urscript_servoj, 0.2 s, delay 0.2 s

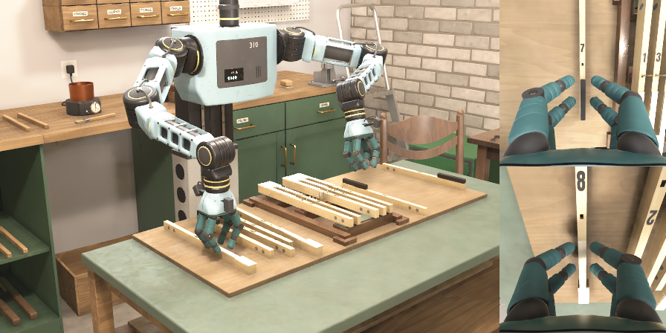R joints 59 49 -65 59 -107 80 97, 548 -412 47, 0 1 -100, -1 100 1, 20, tips 19 -18 131, 19 18 131, -19 19 131, -19 -19 131. L joints 74 55 -93 118 -123 70 -20, 471 172 106, 33 -6 -94, 0 -100 6, 22, tips 19 19 131, 19 -19 131, -19 -19 132, -19 19 131. Torso joints 766. Base. Camera 1696 -1213 652, -76 59 -29, 62 78 -2
servoj([1.0225, 0.8541, -1.1386, 1.0371, -1.8702, 1.3942, 1.6918]) # right
rq_move(210) # right
set_thumb([0.019, -0.018, 0.131]) # right
set_index([0.019, 0.018, 0.131]) # right
set_middle([-0.019, 0.019, 0.131]) # right
set_ring([-0.019, -0.019, 0.131]) # right
servoj([1.2940, 0.9588, -1.6231, 2.0666, -2.1497, 1.2154, -0.3493]) # left
rq_move(205) # left
set_thumb([0.019, 0.019, 0.131]) # left
set_index([0.019, -0.019, 0.131]) # left
set_middle([-0.019, -0.019, 0.132]) # left
set_ring([-0.019, 0.019, 0.131]) # left
set_torso([0.766])
set_base([0.000, 0.000, 0.0000])

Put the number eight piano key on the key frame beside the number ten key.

servoj([1.0132, 0.8446, -1.1430, 1.0237, -1.8778, 1.3740, 1.6905]) # right
rq_move(243) # right
set_thumb([0.019, -0.012, 0.131]) # right
set_index([0.019, 0.009, 0.130]) # right
set_middle([-0.019, 0.013, 0.131]) # right
set_ring([-0.019, -0.012, 0.131]) # right
servoj([1.2938, 0.9580, -1.6229, 2.0648, -2.1487, 1.2149, -0.3504]) # left
rq_move(204) # left
set_thumb([0.019, 0.019, 0.132]) # left
set_middle([-0.019, -0.019, 0.131]) # left
set_base([0.000, 0.000, 0.0003])
